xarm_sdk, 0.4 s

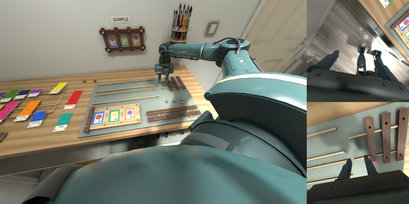R 488 -472 922, 0 0 -100, -50 -86 0, 37. L 331 251 1129, 0 0 -100, 0 -100 0, 110. Base. Head -40 48. Camera 90 -51 1348, 51 -43 -74, -64 -77 0
right.set_servo_cartesian([488.4, -472.0, 922.4, -180.0, 0.1, -30.2])
right.set_gripper_position(286)
left.set_servo_cartesian([331.3, 251.3, 1129.0, 179.9, 0.0, 0.1])
left.set_gripper_position(850)
base.move(0.0, 0.0, 0.0)
head.move(-40.0, 47.9)

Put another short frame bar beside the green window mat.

right.set_servo_cartesian([482.6, -529.2, 907.7, -180.2, 0.0, -30.3])
left.set_servo_cartesian([331.6, 251.1, 1128.8, 180.0, 0.0, 0.1])
base.move(0.2, 0.2, 0.0)
head.move(-39.8, 47.8)
